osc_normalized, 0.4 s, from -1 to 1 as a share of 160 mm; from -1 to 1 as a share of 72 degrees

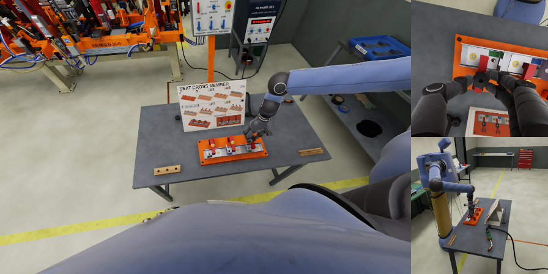R 536 -359 104, 0 0 -100, -12 99 0, 25, tips 0 -23 176, 15 24 178, -15 24 178. Base. Head -8 58. Camera 123 -19 844, 52 -7 -85, -14 -99 -1

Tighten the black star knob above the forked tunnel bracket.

[-0.015, -0.001, -0.001, -0.002, 0.004, -0.576, 0.87, 0.000, 0.000, 0.000, 0.000, 0.000, 0.000, 0.000, 0.000, 0.000, 0.000, 0.000, 0.000, 0.000, 0.000]
